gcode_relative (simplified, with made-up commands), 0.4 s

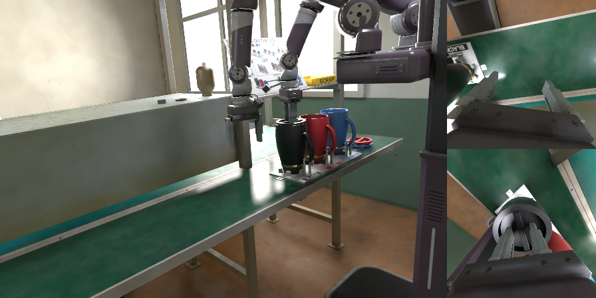R 348 141 969, 0 -1 -100, 87 -49 0, 35. L 345 388 945, 0 0 -100, 34 94 0, 94. Base. Camera -418 1100 1197, 75 -61 -25, -64 -76 -9

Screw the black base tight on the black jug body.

T1 G91 G1 X0.8 Y0.7 Z15.2 A-0.1 B0.1 C9.4 S35.2
